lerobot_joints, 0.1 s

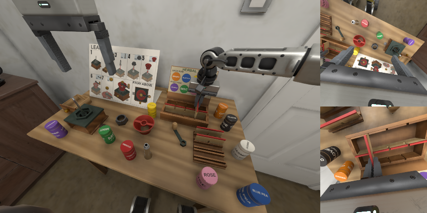R joints 101 22 -109 77 -76 79 -119, 520 -106 80, 0 0 -100, 16 99 0, 3. L joints -18 136 46 110 138 -91 46, 340 218 312, 0 0 -100, 0 100 0, 110. Torso joints 337. Base. Head 9 43. Camera 122 12 416, 72 11 -68, 15 -99 0
{"right_j1.pos": 101.4, "right_j2.pos": 22.1, "right_j3.pos": -108.6, "right_j4.pos": 76.8, "right_j5.pos": -76.2, "right_j6.pos": 78.6, "right_j7.pos": -119.2, "right_grip.pos": 3, "left_j1.pos": -17.6, "left_j2.pos": 136.4, "left_j3.pos": 46.0, "left_j4.pos": 109.7, "left_j5.pos": 137.6, "left_j6.pos": -90.8, "left_j7.pos": 46.4, "left_grip.pos": 100, "t1.pos": 337.1, "forward.pos": 0.0, "left.pos": 0.0, "turn_left.pos": 0.0, "pan.pos": 8.6, "tilt.pos": 43.0}

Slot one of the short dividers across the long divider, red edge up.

{"right_j1.pos": 102.0, "right_j2.pos": 21.9, "right_j3.pos": -109.9, "right_j4.pos": 76.8, "right_j5.pos": -75.3, "right_j6.pos": 77.7, "right_j7.pos": -119.3, "right_grip.pos": 0, "left_j1.pos": -17.5, "left_j2.pos": 136.5, "left_j3.pos": 46.1, "left_j4.pos": 109.5, "left_j5.pos": 137.8, "left_j6.pos": -91.0, "left_j7.pos": 46.3, "left_grip.pos": 100, "t1.pos": 335.8, "forward.pos": -0.2, "left.pos": 0.0, "turn_left.pos": 0.0, "pan.pos": 8.7, "tilt.pos": 42.9}
